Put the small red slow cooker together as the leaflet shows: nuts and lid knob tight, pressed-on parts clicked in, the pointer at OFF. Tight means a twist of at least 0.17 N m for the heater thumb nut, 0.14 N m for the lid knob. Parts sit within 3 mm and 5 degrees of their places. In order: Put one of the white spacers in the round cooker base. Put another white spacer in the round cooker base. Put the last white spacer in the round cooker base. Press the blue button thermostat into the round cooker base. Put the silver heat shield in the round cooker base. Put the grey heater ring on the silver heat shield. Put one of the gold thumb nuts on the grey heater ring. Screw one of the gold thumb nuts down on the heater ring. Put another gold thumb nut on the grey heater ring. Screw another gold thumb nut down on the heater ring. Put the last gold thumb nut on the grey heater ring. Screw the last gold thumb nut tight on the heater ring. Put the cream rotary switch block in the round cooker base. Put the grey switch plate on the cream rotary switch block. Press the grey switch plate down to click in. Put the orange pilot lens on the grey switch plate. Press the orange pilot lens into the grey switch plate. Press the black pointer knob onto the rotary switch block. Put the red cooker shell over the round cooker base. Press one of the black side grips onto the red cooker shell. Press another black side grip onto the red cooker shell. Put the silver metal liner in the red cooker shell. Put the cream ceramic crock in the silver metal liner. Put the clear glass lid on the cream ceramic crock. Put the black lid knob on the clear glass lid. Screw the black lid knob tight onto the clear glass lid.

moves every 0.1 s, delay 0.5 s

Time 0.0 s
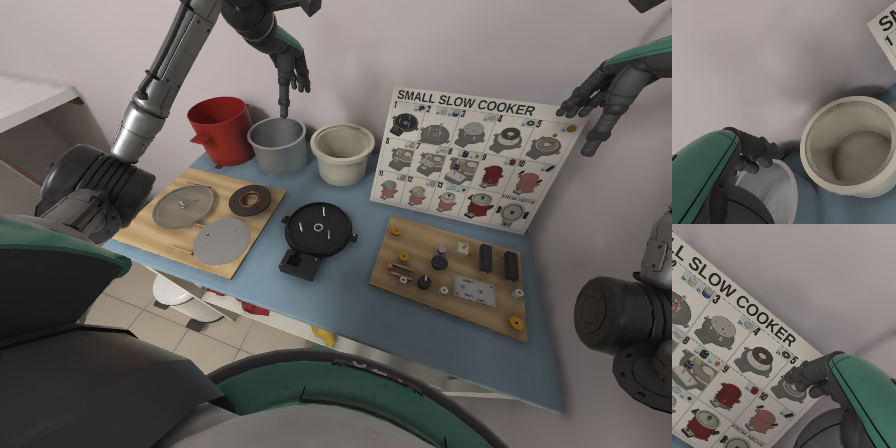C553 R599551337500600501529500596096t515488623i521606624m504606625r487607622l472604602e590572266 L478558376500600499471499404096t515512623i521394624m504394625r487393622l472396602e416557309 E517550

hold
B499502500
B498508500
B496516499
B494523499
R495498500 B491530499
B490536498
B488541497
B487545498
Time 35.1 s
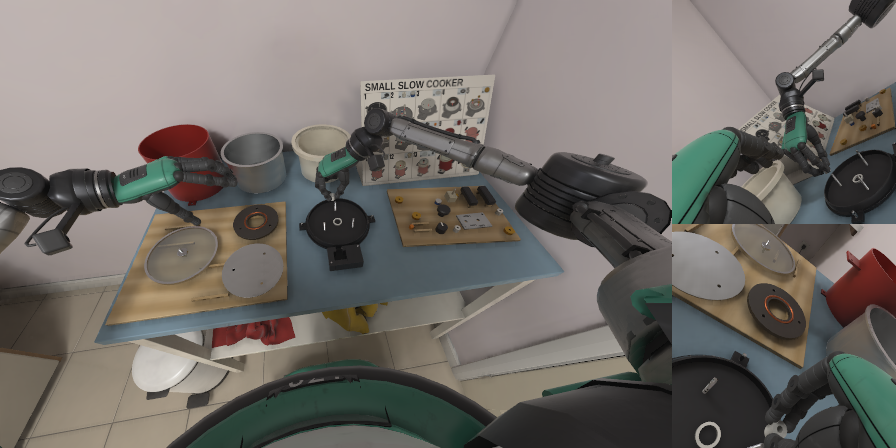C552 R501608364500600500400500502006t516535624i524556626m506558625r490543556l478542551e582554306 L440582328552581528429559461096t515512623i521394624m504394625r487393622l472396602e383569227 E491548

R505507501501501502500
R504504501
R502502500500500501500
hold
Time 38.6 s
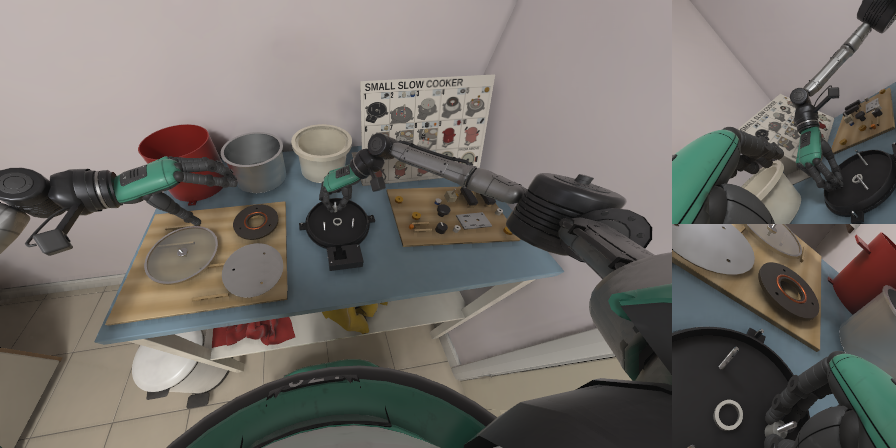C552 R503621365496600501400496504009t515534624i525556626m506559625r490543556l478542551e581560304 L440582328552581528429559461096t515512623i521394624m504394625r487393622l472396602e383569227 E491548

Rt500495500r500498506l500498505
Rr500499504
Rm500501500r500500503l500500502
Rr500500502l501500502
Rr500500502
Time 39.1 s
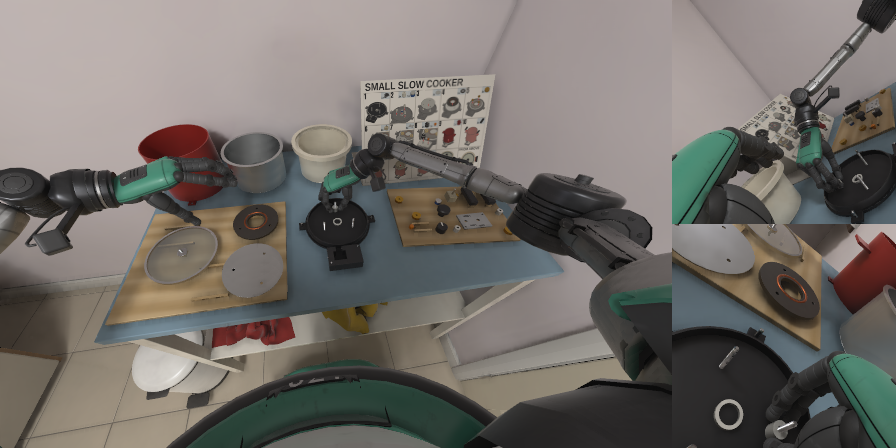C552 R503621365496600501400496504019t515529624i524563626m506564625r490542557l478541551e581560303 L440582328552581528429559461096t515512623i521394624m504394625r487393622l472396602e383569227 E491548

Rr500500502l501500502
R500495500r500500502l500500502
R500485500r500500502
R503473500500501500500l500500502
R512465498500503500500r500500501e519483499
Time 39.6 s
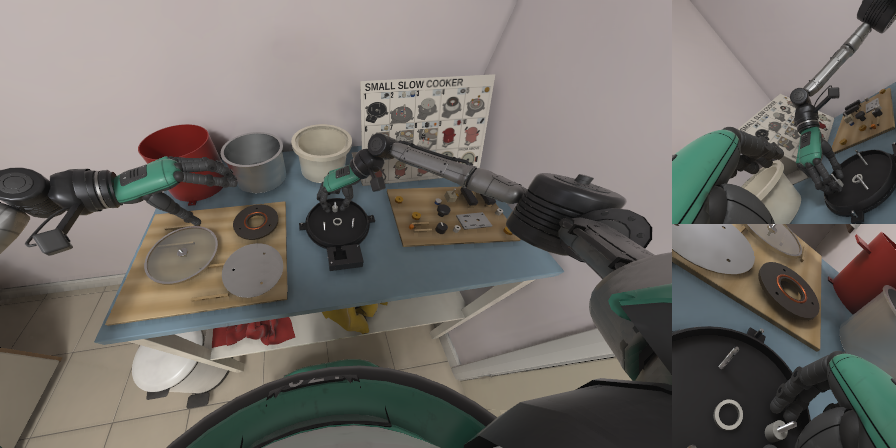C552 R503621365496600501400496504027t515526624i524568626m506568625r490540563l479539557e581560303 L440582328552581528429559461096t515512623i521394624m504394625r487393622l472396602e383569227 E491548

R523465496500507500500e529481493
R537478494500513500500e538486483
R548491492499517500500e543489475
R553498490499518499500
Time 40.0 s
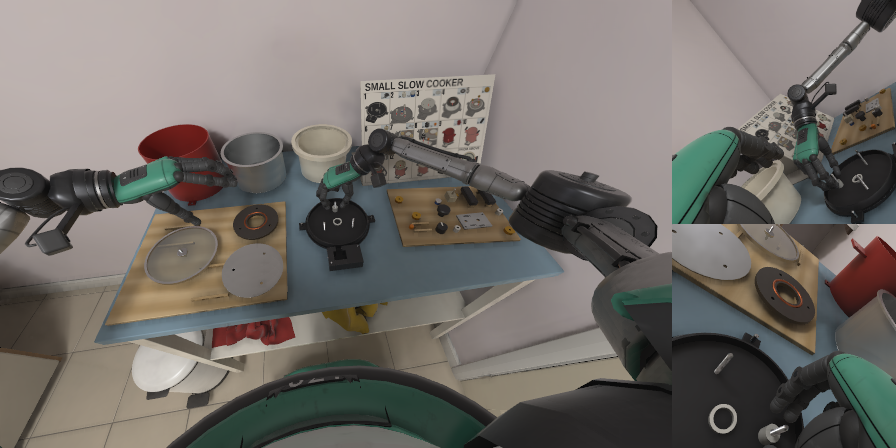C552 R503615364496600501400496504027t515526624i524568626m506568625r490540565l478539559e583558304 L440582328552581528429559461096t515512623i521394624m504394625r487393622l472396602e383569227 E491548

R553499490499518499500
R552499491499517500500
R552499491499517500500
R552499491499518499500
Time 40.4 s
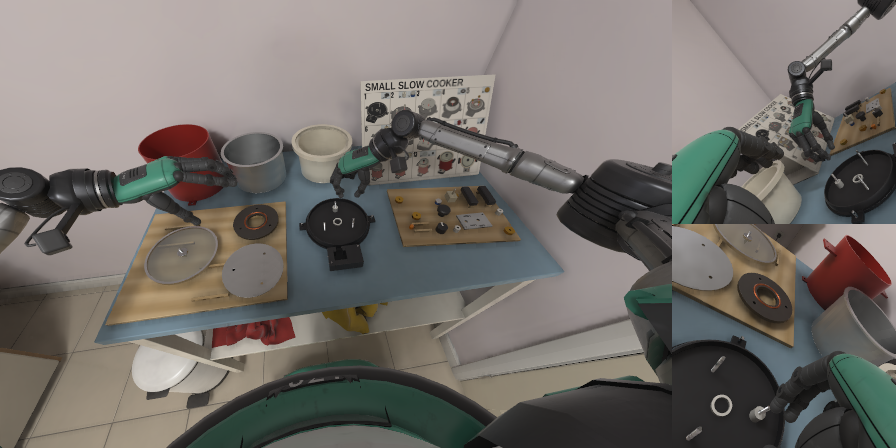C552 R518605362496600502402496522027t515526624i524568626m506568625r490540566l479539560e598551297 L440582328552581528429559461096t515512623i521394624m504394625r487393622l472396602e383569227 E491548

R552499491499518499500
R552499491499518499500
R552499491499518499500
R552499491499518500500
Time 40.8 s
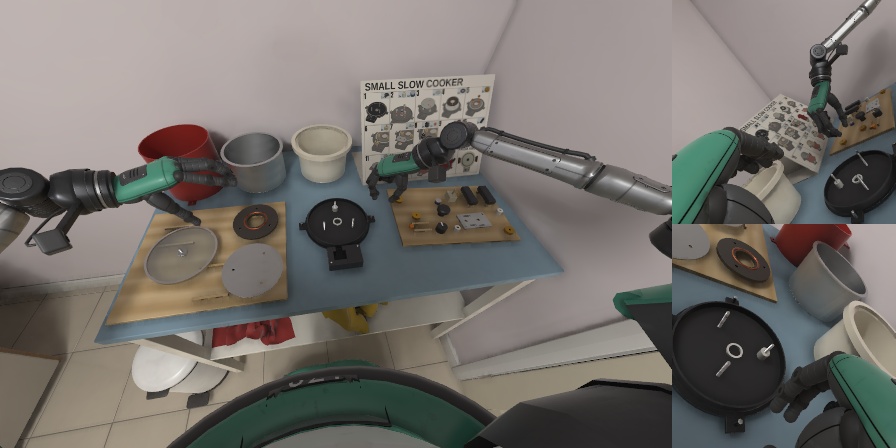C552 R540604358497600502412496547027t515526624i524568626m506568625r490540566l479539560e614546282 L440582328552581528429559461096t515512623i521394624m504394625r487393622l472396602e383569227 E491548

R551499491499517500500
R549499491499516499500
R544499492499515499500
R534499494500512499500
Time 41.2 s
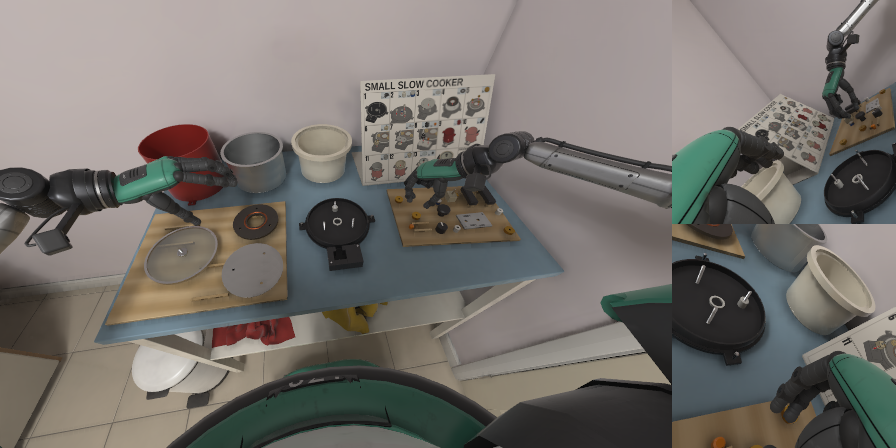C552 R563604354498600501428498569027t515526624i524568626m506568625r490540566l479539560e623539267 L440582328552581528429559461096t515512623i521394624m504394625r487393622l472396602e383569227 E491548

R523500496500508499500
R511500498
hold
hold
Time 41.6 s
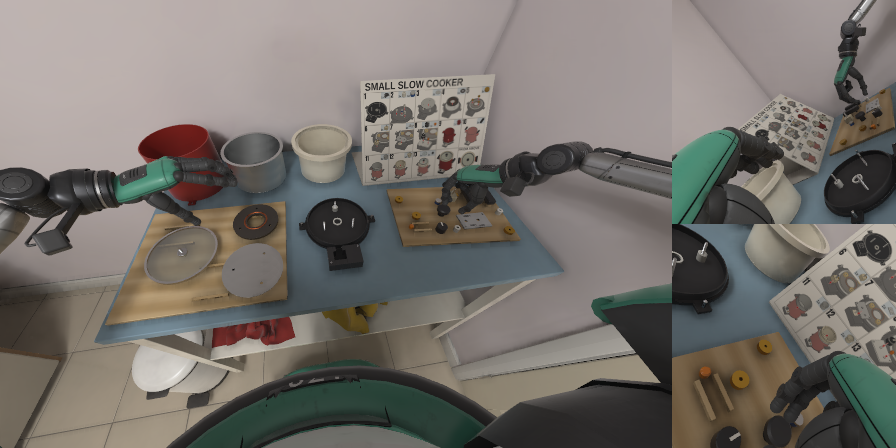C552 R584604350499600501447499585027t515526624i524568626m506568625r490540566l479539560e627532255 L440582328552581528429559461096t515512623i521394624m504394625r487393622l472396602e383569227 E491548

R496510498t500501500i500498500m500499500
R493522495500501500500t500503499i500497499l500500499
R493531493t501508499i500495499m500496499r500500498l500500498
R494533495t500502500i500498500m500499500r500501500l501500500
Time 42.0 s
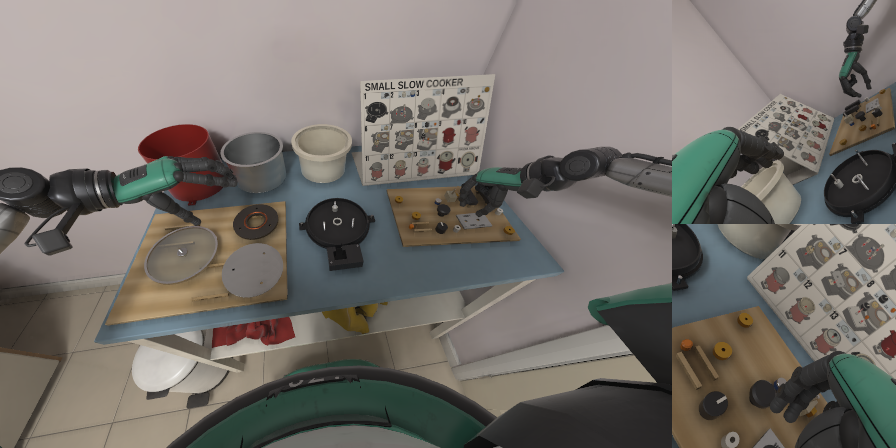C552 R591604349499600501453499588027t515526624i524568626m506568625r490540566l479539560e628530252 L440582328552581528429559461096t515512623i521394624m504394625r487393622l472396602e383569227 E491548

R497528497t500505499i500497499m500497499r500500499l501500499
R499520499t500497501i500502501m500501501r500500501l500500501
R500511499t500497501
Ri500503501
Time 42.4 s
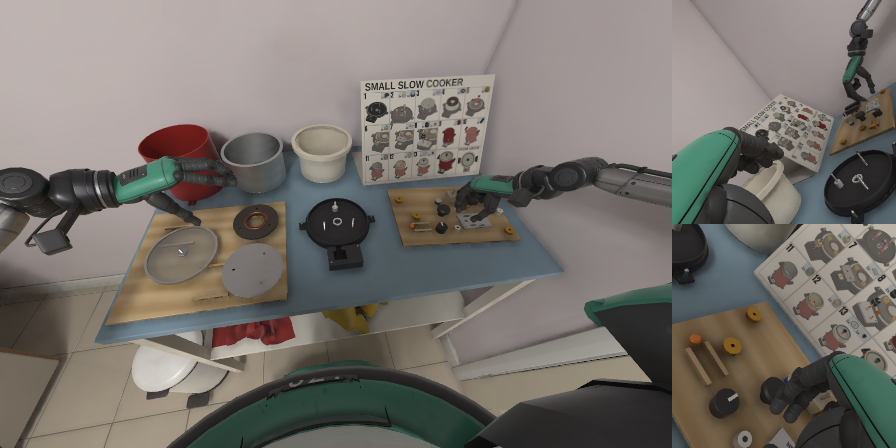C552 R588612347500600501454499589021t515529624i524565625m506566625r490540566l478539559e628532254 L440582328552581528429559461096t515512623i521394624m504394625r487393622l472396602e383569227 E491548

hold
hold
Rt500506500i500493500m500494500
hold
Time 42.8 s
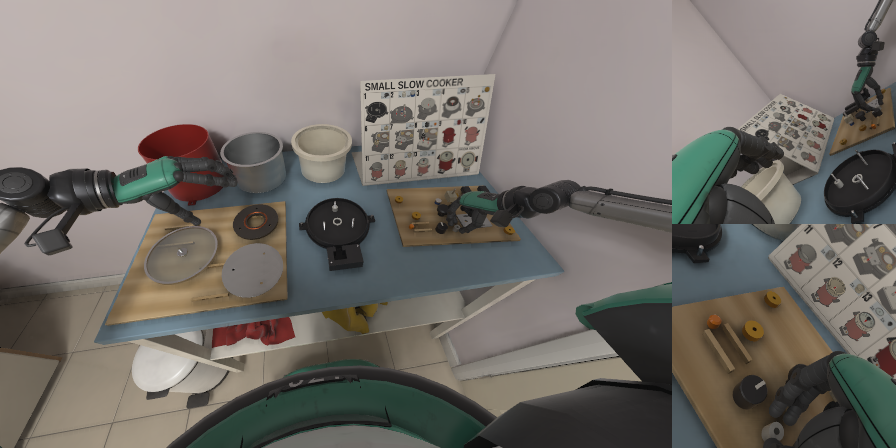C552 R588621346500600501454499589021t515529624i524565626m506566625r490540566l479539559e627534256 L440582328552581528429559461096t515512623i521394624m504394625r487393622l472396602e383569227 E491548

Rt500506500i500493500m500494500
Rt500505499i500493499m500494499
Ri500493499m500494499
Rt500503499i500497499m500498499
Rt501509497i499496498m500498498r500500499l501500499
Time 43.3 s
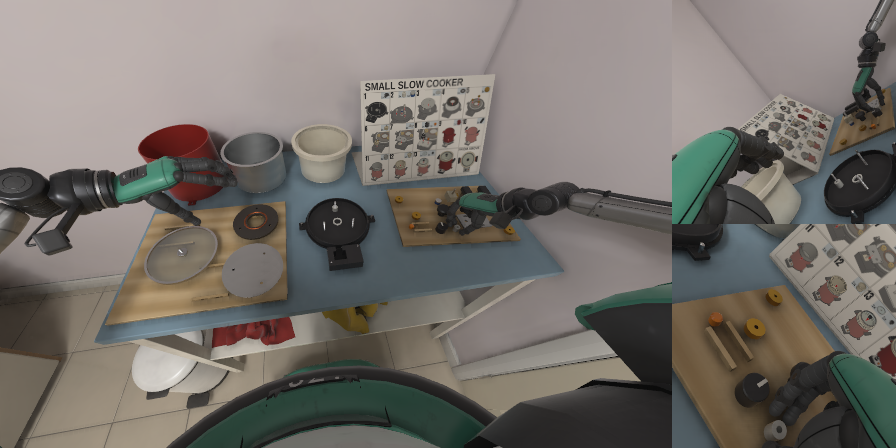C552 R588621346500600501454499589014t515532625i524561626m506562626r490540566l478539560e627534256 L440582328552581528429559461096t515512623i521394624m504394625r487393622l472396602e383569227 E491548

Rt502515495i498495497m500496497r500500497l501500497
Rt502516495i498493497m500494497
Rt502514496r500500497l501500497
Rr500500497l501500497
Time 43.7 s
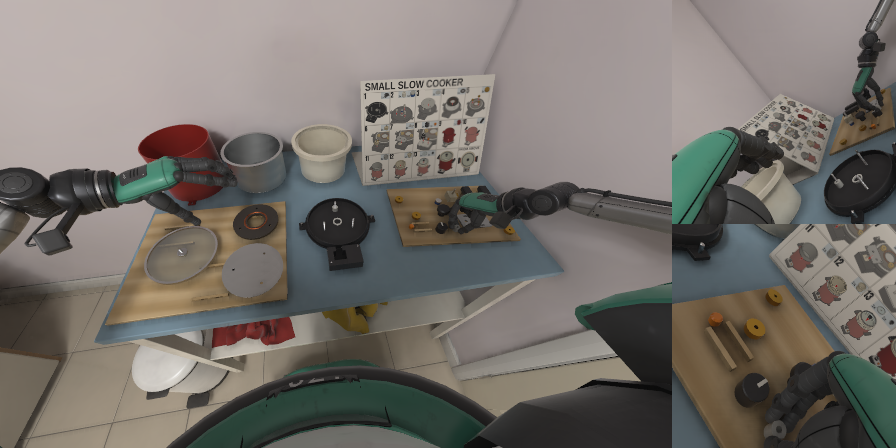C552 R588621346500600501454499589008t515533625i524556626m506557626r490540566l478539560e627534256 L440582328552581528429559461096t515512623i521394624m504394625r487393622l472396602e383569227 E491548

hold
Rr500500497l500500498
R500493500l500500498
R500482500r500501497
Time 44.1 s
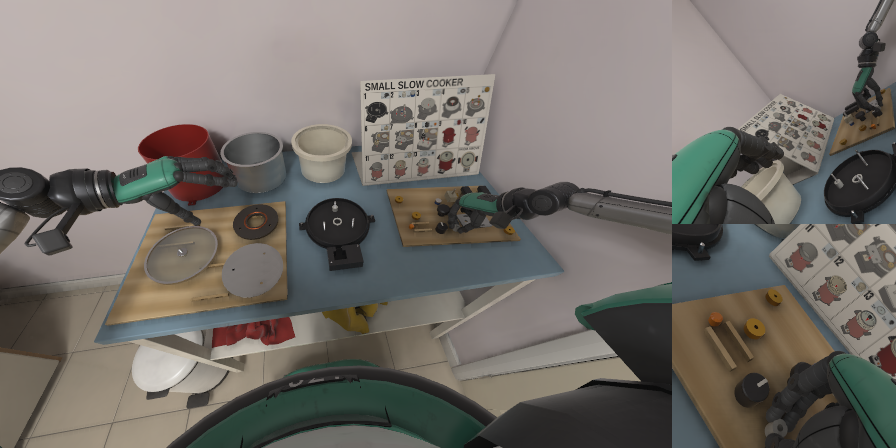C552 R588621346500600501454499589006t515536624i524557625m507558625r490540563l479539557e627534256 L440582328552581528429559461096t515512623i521394624m504394625r487393622l472396602e383569227 E491548

R490476501
R472479500l500501499
R457486500
R450493500r499501499l500501499
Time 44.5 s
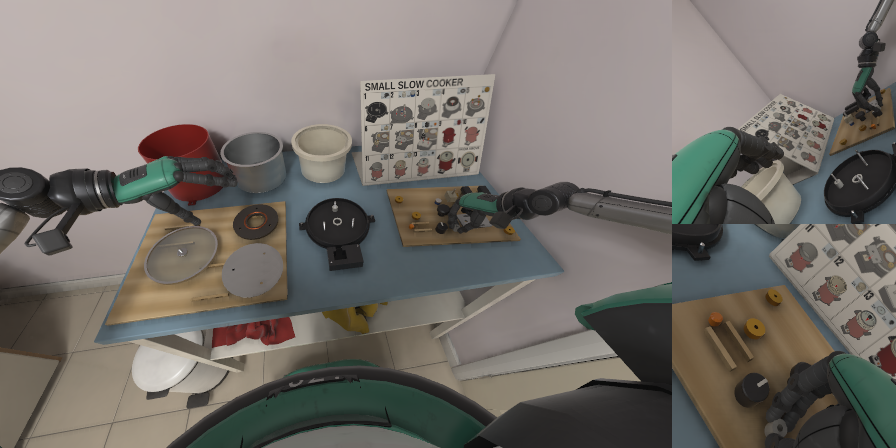C552 R588620346500600501454499589006t515536624i524557625m507558625r490540559l479539554e627534256 L440582328552581528429559461096t515512623i521394624m504394625r487393622l472396602e383569227 E491548

R448497500
R448497500
R448497500t503513495r500501499l500501499e489514528
R448497500e486515530
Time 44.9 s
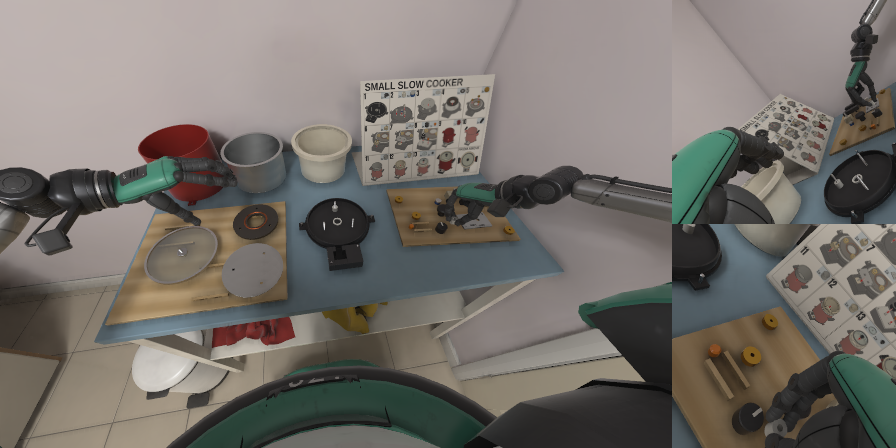C552 R577612347500600501454499589006t515536624i524557625m507558625r491541557l479540552e627534257 L440582328552581528429559461096t515512623i521394624m504394625r487393622l472396602e383569227 E491548

R447497500e483518531
R447499498e480520531
R448497500e476519532
R448497500e473518532
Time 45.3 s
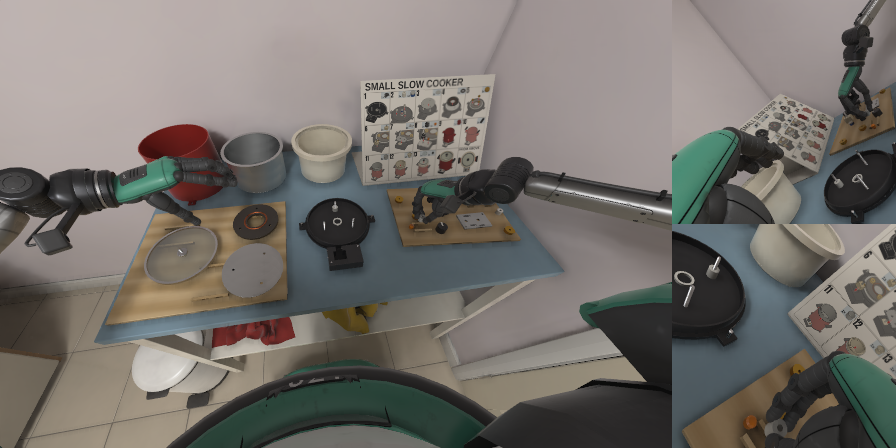C552 R554611346500600500454500589006t515536624i524557625m507558625r490542557l478541551e623540267 L440582328552581528429559461096t515512623i521394624m504394625r487393622l472396602e383569227 E491548

R448498500e469518532
R448498499e466517531
R449497500e464515528
R451497500e462512525
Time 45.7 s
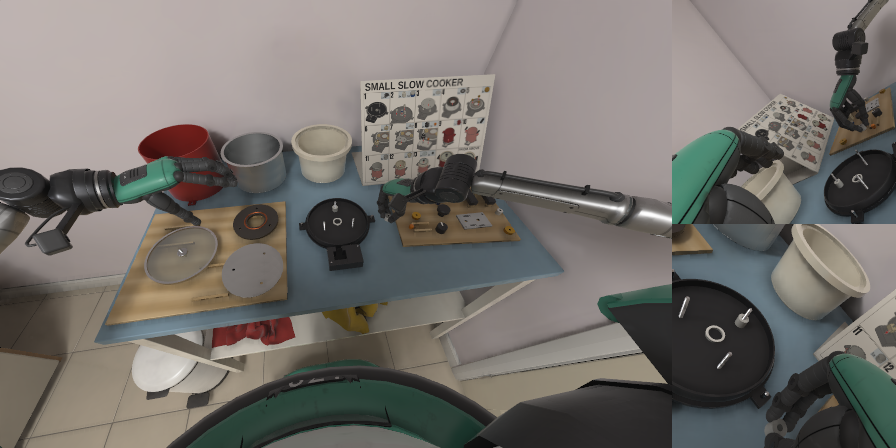C552 R532610347500600500454500589006t516536624i524557625m507558625r490542556l478541551e615549281 L440582328552581528429559461096t515512623i521394624m504394625r487393622l472396602e383569227 E491548

R458498499
R469498499
R482499499
R493499500
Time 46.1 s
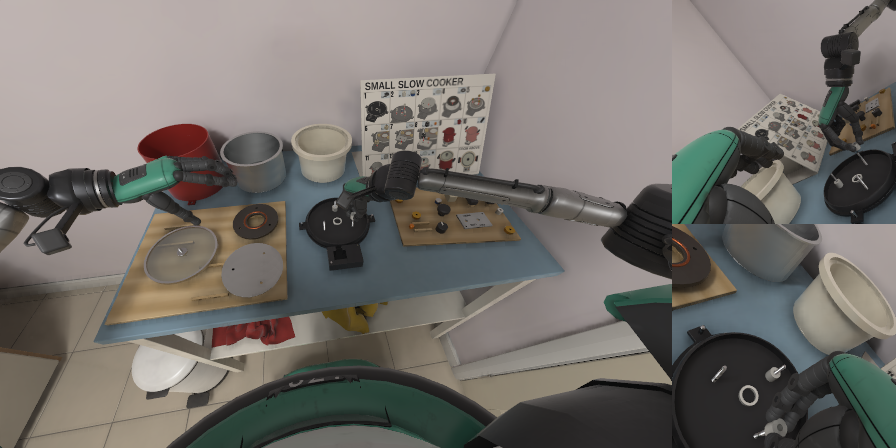C552 R509609347500600500453500588006t516536624i524557625m507558625r490542556l478541551e600555294 L440581328552581528429559461096t515512623i521394624m504394625r487393622l472396602e383569227 E491548

hold
hold
hold
R502505498502500501500
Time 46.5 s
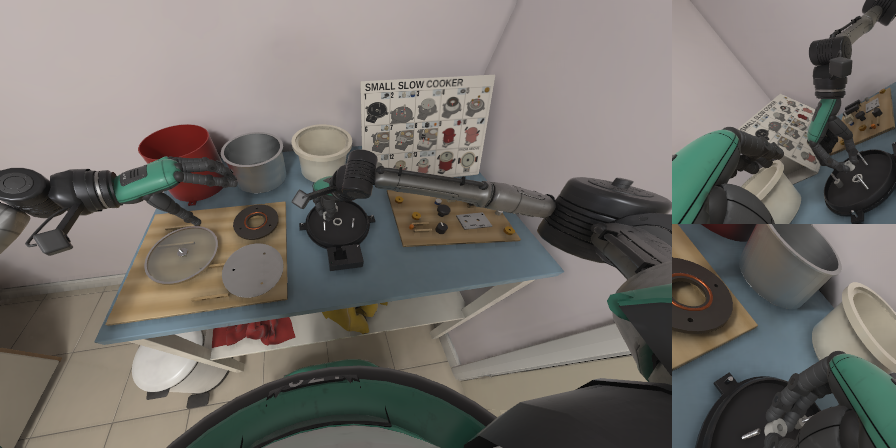C552 R495609347500600500453500588006t516536624i524557625m507558625r490542556l478541551e589559300 L440582328552581528429559461096t515512623i521394624m504394625r487393622l472396602e383569227 E491548

R503510496504500502500
R502508496
hold
hold
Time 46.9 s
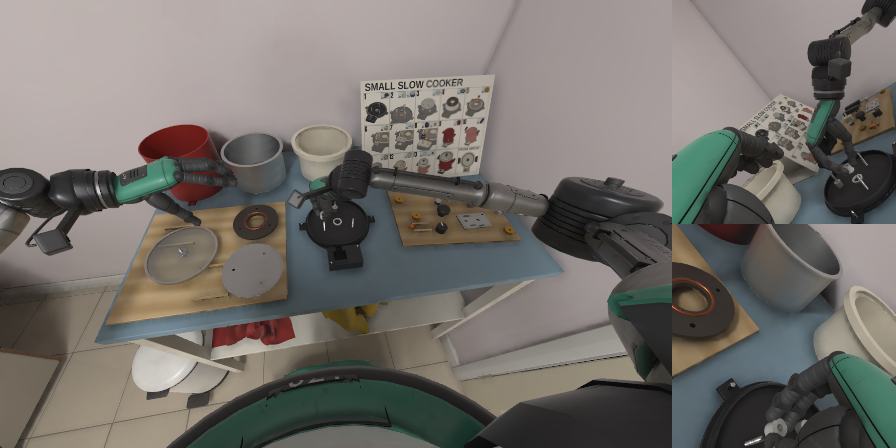C552 R495609347500600500453500588006t516536624i524557625m507558625r490542556l478541551e588559300 L440582328552581528429559461096t515512623i521394624m504394625r487393622l472396602e383569227 E491548

hold
R500501500
R500504500501500501500
R500505500
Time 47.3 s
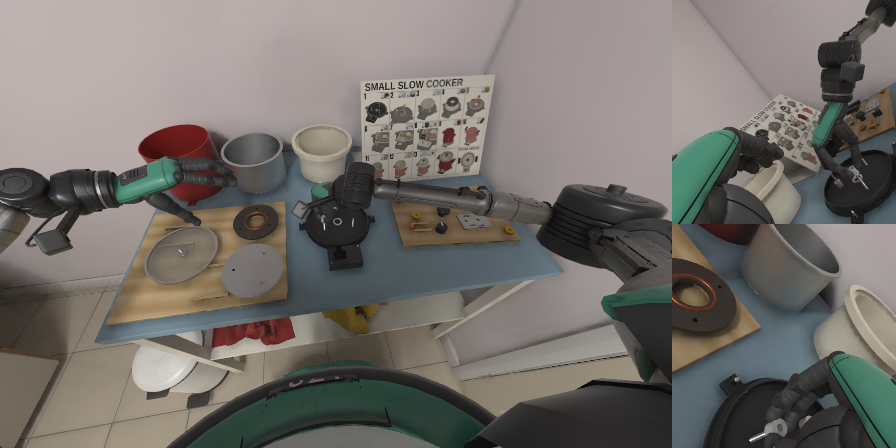C552 R495612346498600504453496588006t516536624i524557625m507558625r490542556l478541551e590561299 L440582328552581528429559461096t515512623i521394624m504394625r487393622l472396602e383569227 E491548

R500505500
R500505500
R500506500
R500506500
R500505500
R500505500
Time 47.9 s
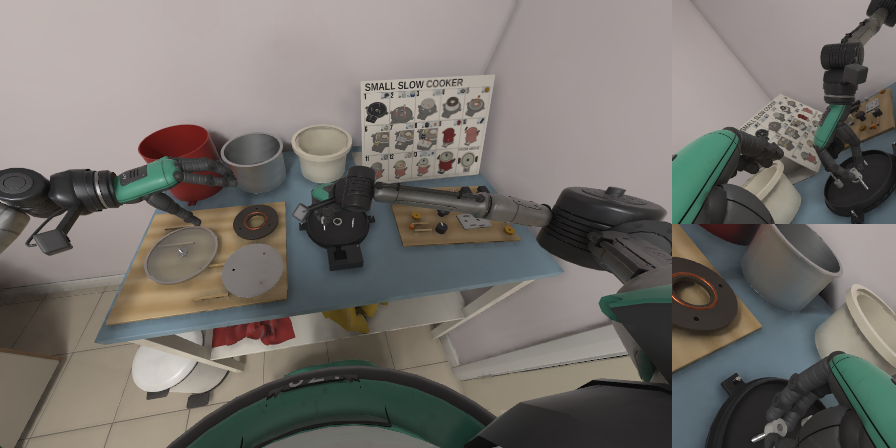C552 R495613346497600505453495588006t516536624i524557625m507558625r490542556l478541551e590562298 L440582328552581528429559461096t515512623i521394624m504394625r487393622l472396602e383569227 E491548

R500505500
R499506499
R500506499
R500505500
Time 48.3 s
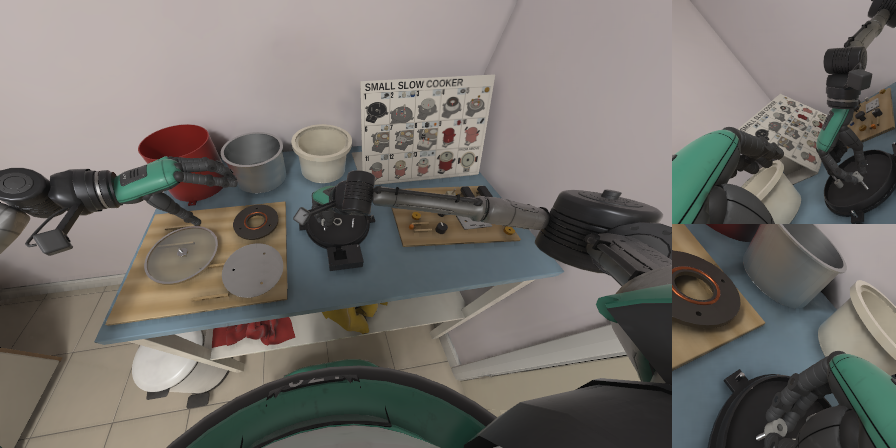C552 R495616346498600505453495588006t516536624i524557625m507558625r490542556l478541551e590563298 L440582328552581528429559461096t515512623i521394624m504394625r487393622l472396602e383569227 E491548

R500505501
R500505500
R500505500
R500506500
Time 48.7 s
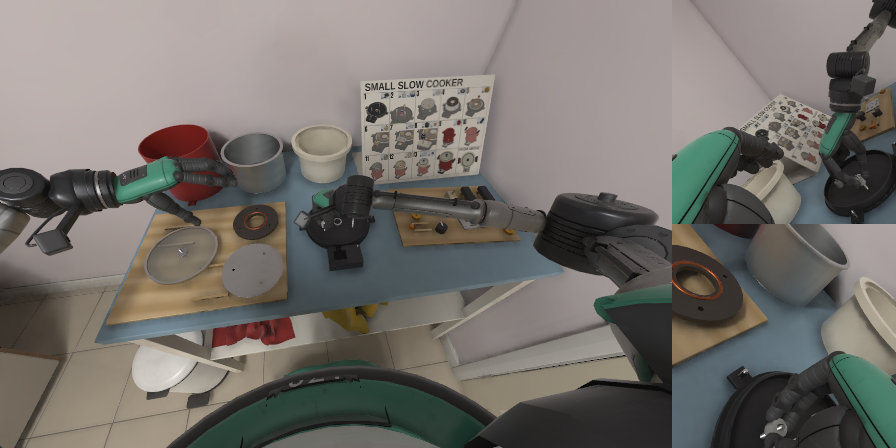C552 R495619346497600504453495588006t516536624i524557625m507558625r490542556l478541551e590564297 L440582328552581528429559461096t515512623i521394624m504394625r487393622l472396602e383569227 E491548

R500505499
hold
hold
hold
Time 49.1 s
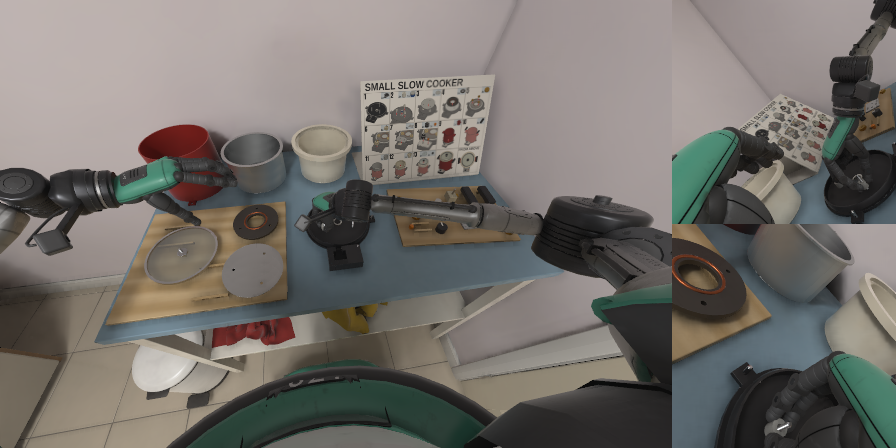C552 R495621346498600505453495588006t516536624i524557625m507558625r490542556l478541551e589565297 L440582328552581528429559461096t515512623i521394624m504394625r487393622l472396602e383569227 E491548

Rt501508498i499495499m500497499
Rt500501500i500499500m500499500
Rt500499500i500501500m500501500
R500501500t500499500i500502500m500502500
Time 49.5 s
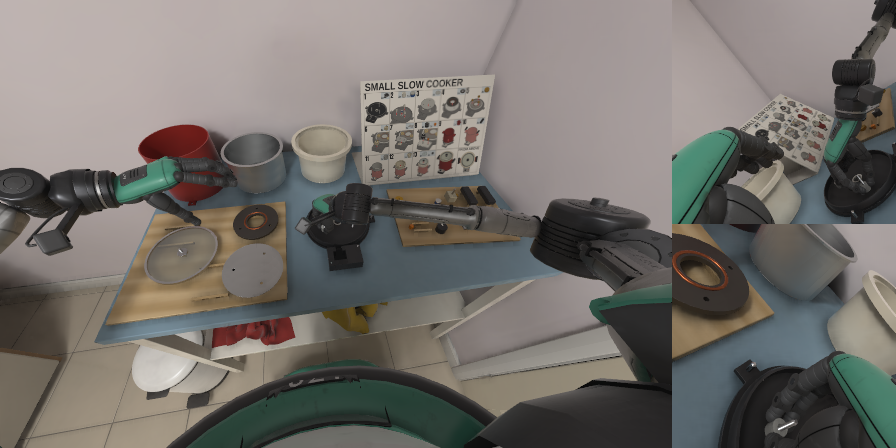C552 R495622346497600505453495588008t515535624i524558626m507558625r490542556l478541551e589565297 L440582328552581528429559461096t515512623i521394624m504394625r487393622l472396602e383569227 E491548

Rt500498500i500502500m500502500e500497502
Rt500498500i500503500m500503500
Rt500491500i500508500m500508500r500499502l500499501
Rt500489500r500499504l500499503
Rt500488500l501498506
Rt500491500r500499506
Rt500493501i499501500
Rt500496501r500499504l500500502
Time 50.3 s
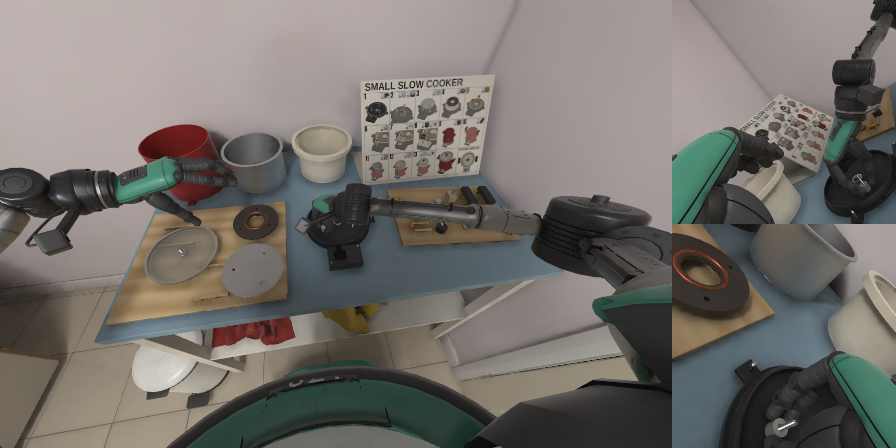C552 R495622346497600505453495588012t515534624i524561626m507562625r490542556l478541551e589564297 L440582328552581528429559461096t515512623i521394624m504394625r487393622l472396602e383569227 E491548

R500495500r500500502l500500502
R501484500t499499501r500500502
R501471501t500503500l500500502
R502459501t500505500
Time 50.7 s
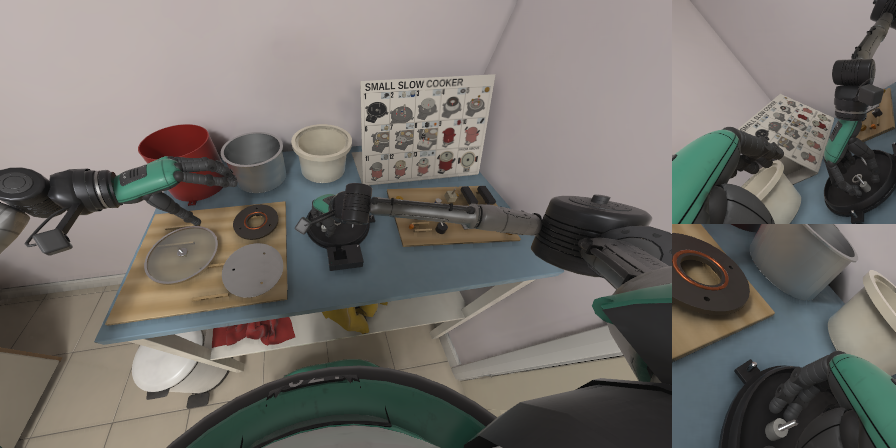C552 R495622346497600504453495588030t515523623i524567626m507568625r490540562l479539557e589564297 L440582328552581528429559461096t515512623i521394624m504394625r487393622l472396602e383569227 E491548

R509456501500501500500t500505500
R523462503500502500500
R537474505500503500500e529480488
R547487507499504500500e534481481
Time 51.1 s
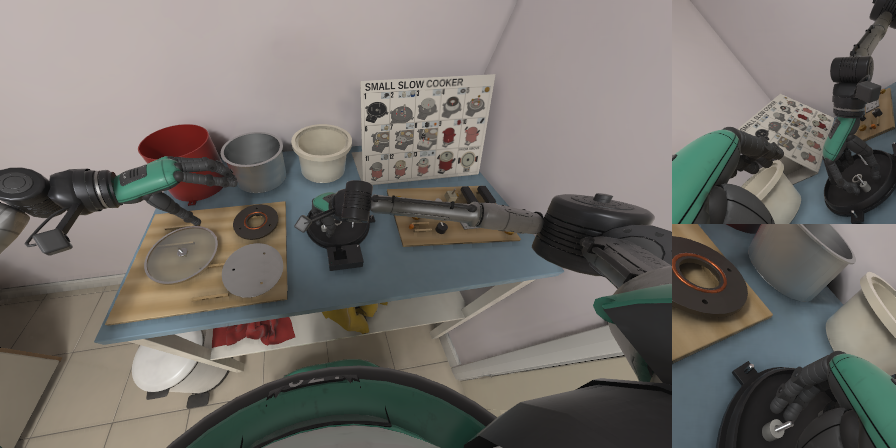C552 R495617346497600505453495588033t515520625i523568626m507568625r490540565l479539559e590562298 L440582328552581528429559461096t515512623i521394624m504394625r487393622l472396602e383569227 E491548

R551496507499504500500
R551499507499503500500
R551500507499504499500
R551500507499504499500
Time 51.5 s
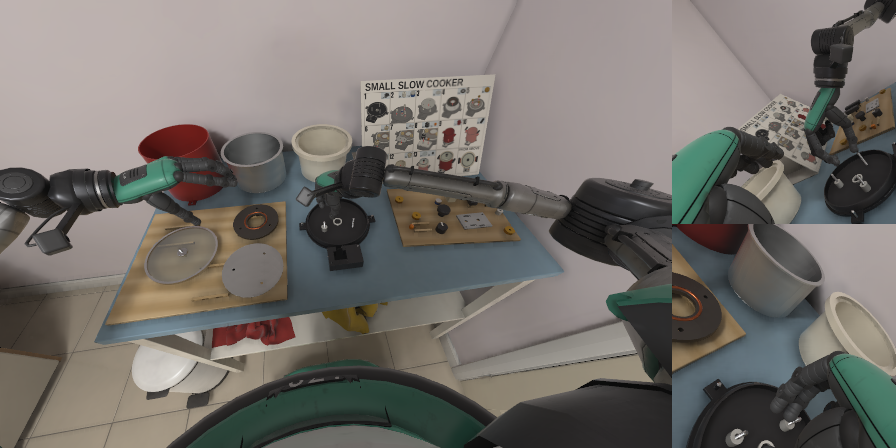C552 R502601347497600505455494589027t515526625i523568626m507568625r490540566l478539560e598554296 L440582328552581528429559461096t515512623i521394624m504394625r487393622l472396602e383569227 E491548

R551500507499504500500
R552500508499504500500
R552500508499504500500
R551499508499504500500
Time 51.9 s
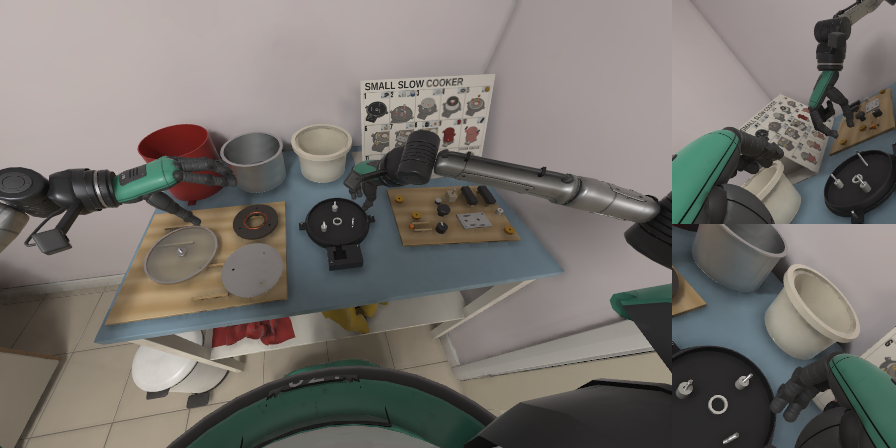C552 R524598350497600504461495592027t515526625i523568626m507568625r490540566l478539560e612548284 L440581328552581528429559461096t515512623i521394624m504394625r487393622l472396602e383569227 E491548

R551499507500504499500
R551500507500504499500
R551500507499504500500
R552500507499504500500
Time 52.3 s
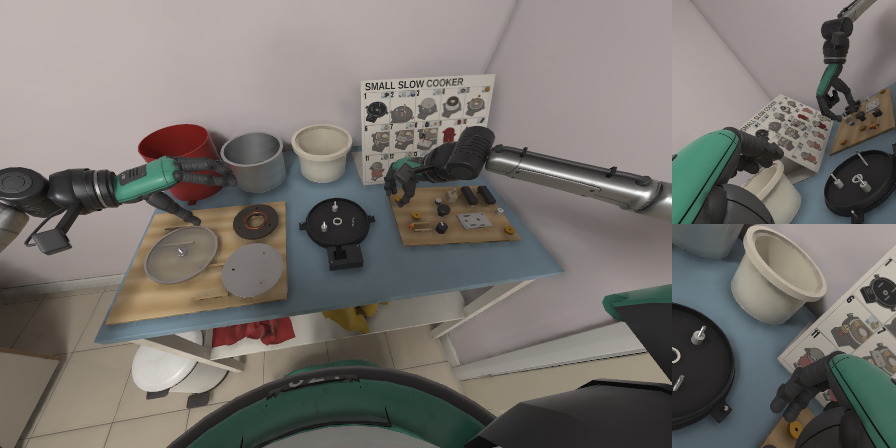C552 R546598353498600503466496594027t515526625i523568626m507568625r490540566l478539560e621542272 L440581328552581528429559461096t515512623i521394624m504394625r487393622l472396602e383569227 E491548

R552500507499504500500
R551500508499504500500
R551499508500504500500
R552499507500504499500
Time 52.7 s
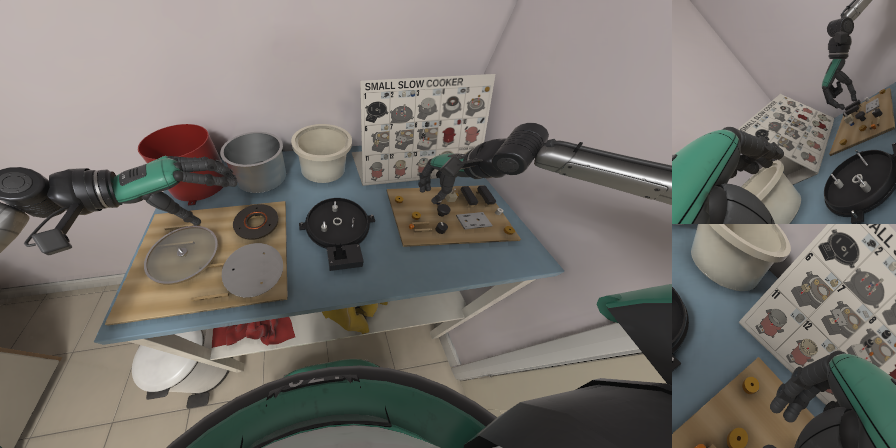C552 R569598356498600503472496596027t515526625i523568626m507568625r490540566l478539560e625536262 L440581328552581528429559461096t515512623i521394624m504394625r487393622l472396602e383569227 E491548

R551500507499504499500
R551500507499504500500
R550501507500504500500
R547504507500503500500
